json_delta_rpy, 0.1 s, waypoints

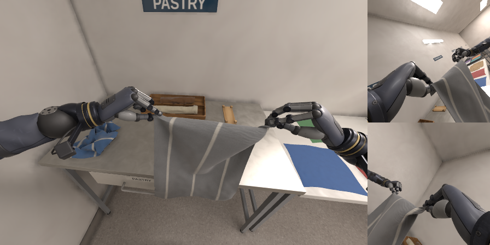R 438 -192 1227, 36 87 -34, 13 32 94, 0, tips 13 48 122, 23 49 125, 4 49 125, -13 47 122, -27 49 109. L 440 113 1227, 38 -73 -57, -26 51 -82, 0, tips 15 -38 126, 17 -51 126, 6 -45 62, -10 -43 56, -22 -42 51. Base. Head 6 40. Camera 135 8 1460, 76 8 -64, 10 -99 0

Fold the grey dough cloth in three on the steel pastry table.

{"right": {"position": {"x": -0.9, "y": -0.1, "z": -5.1}, "rotation": {"roll": 0.0, "pitch": -0.5, "yaw": 0.0}, "thumb": {"thumb_x": 5.7, "thumb_y": 24.3, "thumb_z": -12.2}, "index": {"index_x": -3.8, "index_y": -16.3, "index_z": -7.2}, "middle": {"middle_x": 0.8, "middle_y": -6.8, "middle_z": -4.5}, "ring": {"ring_x": 0.0, "ring_y": 0.6, "ring_z": 0.0}, "little": {"little_x": -0.1, "little_y": -0.1, "little_z": 0.0}}, "left": {"position": {"x": 0.1, "y": -0.1, "z": -4.9}, "rotation": {"roll": 0.1, "pitch": 0.0, "yaw": 0.0}, "thumb": {"thumb_x": 3.7, "thumb_y": -33.7, "thumb_z": -15.9}, "index": {"index_x": 5.7, "index_y": 30.7, "index_z": -16.7}, "middle": {"middle_x": 0.0, "middle_y": 0.0, "middle_z": -0.1}, "ring": {"ring_x": -0.1, "ring_y": -0.3, "ring_z": -0.2}, "little": {"little_x": 0.4, "little_y": 0.0, "little_z": 0.0}}, "base": {"forward": -0.3, "left": 0.0, "turn_left": 0.0}}
